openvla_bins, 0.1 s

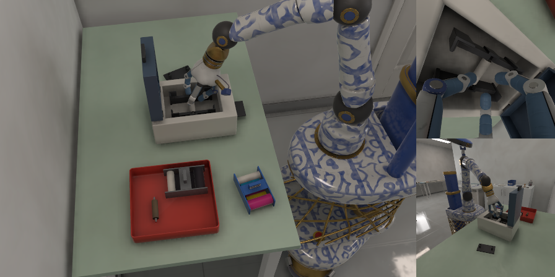R -44 -130 1346, -37 59 72, -91 -8 -40, 32, tips 0 -24 147, 21 12 146, -21 12 146. Base. Camera 1137, -2 -58 -82

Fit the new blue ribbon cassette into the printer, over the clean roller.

135 130 112 130 120 109 58 128 128 128 128 128 128 128 128 128 128 128 128
